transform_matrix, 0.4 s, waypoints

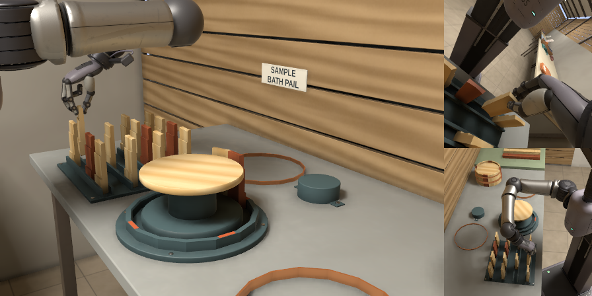R 359 14 156, -5 4 -100, -81 58 7, 4, tips 13 30 104, 19 46 105, 6 46 105, -8 34 49. Base. Camera -395 -772 380, 84 46 -29, 48 -88 0
matrix: -0.582 -0.811 -0.049 0.359 -0.813 0.581 0.043 0.014 -0.006 0.065 -0.998 0.156; gripper: 0.004; thumb: 0.013 0.030 0.104; index: 0.019 0.046 0.105; middle: 0.006 0.046 0.105; ring: -0.008 0.034 0.049
base: 0.000 0.000 0.000

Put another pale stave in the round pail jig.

matrix: -0.819 -0.572 -0.036 0.359 -0.573 0.817 0.059 -0.004 -0.005 0.069 -0.998 0.224; gripper: 0.000; thumb: 0.014 0.041 0.101; index: 0.019 0.042 0.104; middle: 0.005 0.040 0.103; ring: -0.008 0.035 0.048
